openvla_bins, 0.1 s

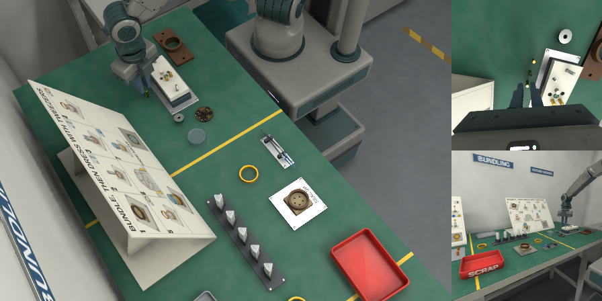R -213 -167 1188, 5 50 87, 62 -69 37, 14. Camera 980, -5 -50 -86

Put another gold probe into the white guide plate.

128 130 132 128 128 128 32
